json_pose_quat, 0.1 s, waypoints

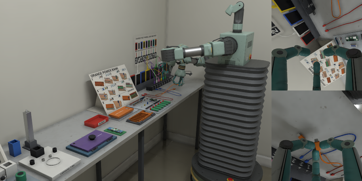R 488 -85 56, 17 0 -99, -12 99 -2, 12, tips 0 -13 131, 13 8 132, -12 4 131. L 530 156 239, 73 0 -68, -68 0 -73, 36, tips 0 26 133, 22 -13 133, -23 -13 133. Base. Camera -401 1960 679, 52 -80 -29, -84 -54 0
{"right": {"position": [0.488, -0.085, 0.056], "rotation": [0.085, -0.059, 0.995, -0.004], "gripper": 0.012, "thumb": [0.000, -0.013, 0.131], "index": [0.013, 0.008, 0.132], "middle": [-0.012, 0.004, 0.131]}, "left": {"position": [0.530, 0.156, 0.239], "rotation": [0.281, -0.649, 0.649, -0.281], "gripper": 0.036, "thumb": [0.000, 0.026, 0.133], "index": [0.022, -0.013, 0.133], "middle": [-0.023, -0.013, 0.133]}, "base": [0.000, 0.000, 0.000]}

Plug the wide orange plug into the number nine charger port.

{"right": {"position": [0.514, -0.040, 0.153], "rotation": [0.231, -0.257, 0.936, -0.065], "gripper": 0.000, "thumb": [0.000, -0.008, 0.128], "index": [0.004, 0.002, 0.126], "middle": [-0.003, 0.002, 0.126]}, "left": {"position": [0.530, 0.156, 0.238], "rotation": [0.280, -0.650, 0.648, -0.280], "gripper": 0.035, "index": [0.023, -0.013, 0.132]}}
